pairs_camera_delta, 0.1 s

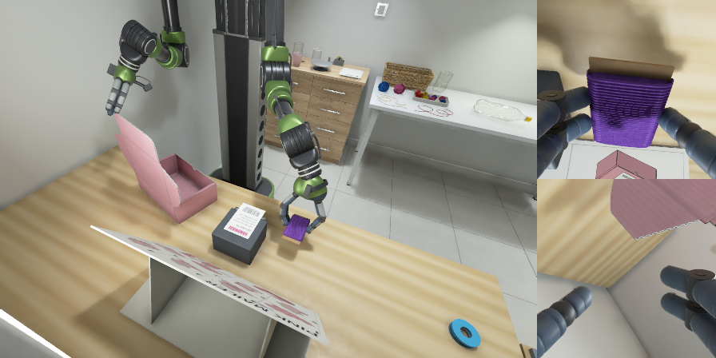R -498 -223 777, -27 96 -12, 61 7 -79, 52, tips 0 -35 145, 12 34 146, -12 34 147. L 85 128 694, -24 91 35, 90 34 -27, 50, tips 0 33 145, 12 -34 146, -12 -34 146. Base. Camera 619, 7 -76 -64

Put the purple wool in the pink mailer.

R: position x=+0 y=+0 z=+0 rotation rx=+0.0 ry=+0.0 rz=-0.1 grip=+1 thumb thumb_x=+0 thumb_y=-1 thumb_z=+0 index index_x=+0 index_y=+1 index_z=+0 middle middle_x=+0 middle_y=+1 middle_z=+0 | L: position x=-35 y=-36 z=-32 rotation rx=+0.5 ry=+1.6 rz=-0.3 grip=-15 thumb thumb_x=+0 thumb_y=-20 thumb_z=-5 index index_x=+0 index_y=+18 index_z=-4 middle middle_x=+0 middle_y=+17 middle_z=-4 | base forward=+0 left=+0 turn_left=+0.0
